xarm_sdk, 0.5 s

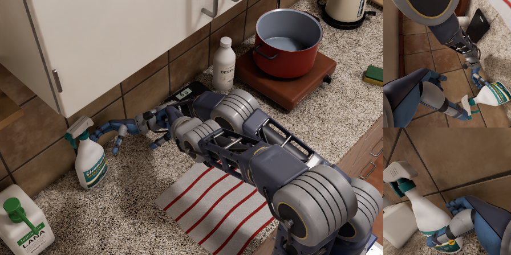R 876 97 999, -14 96 -23, 99 14 0, 74, tips 13 -4 105, 18 83 106, 3 83 105, -10 83 102. L 661 66 1223, 62 38 -68, -59 80 -9, 54, tips 13 6 105, 13 -85 105, 5 -36 62, -8 -34 55. Camera 87 550 2151, 43 -46 -78, -72 -69 1
right.set_servo_cartesian([875.8, 96.7, 999.3, -178.9, -76.9, 97.1])
right.set_gripper_position(784)
right.move_thumb(12.5, -4.1, 105.0)
right.move_index(17.7, 82.8, 105.6)
right.move_middle(3.4, 82.8, 105.5)
right.move_ring(-10.5, 83.3, 102.2)
left.set_servo_cartesian([660.7, 65.9, 1222.8, -172.6, 46.4, -138.1])
left.set_gripper_position(565)
left.move_thumb(12.6, 5.7, 104.6)
left.move_index(13.0, -84.8, 105.3)
left.move_middle(4.9, -36.2, 62.0)
left.move_ring(-8.4, -33.8, 55.2)

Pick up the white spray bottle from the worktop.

right.set_servo_cartesian([876.8, 148.4, 982.0, -180.8, -77.1, 100.2])
right.set_gripper_position(726)
right.move_thumb(12.5, -0.1, 105.0)
right.move_index(17.7, 77.8, 105.6)
right.move_middle(3.4, 77.8, 105.5)
right.move_ring(-10.5, 77.3, 102.2)
left.set_servo_cartesian([660.7, 66.0, 1222.8, -172.6, 46.4, -138.1])
left.move_thumb(12.8, 6.1, 104.6)
left.move_index(13.1, -85.0, 105.3)
left.move_middle(4.9, -36.2, 62.1)
left.move_ring(-8.3, -33.1, 55.2)
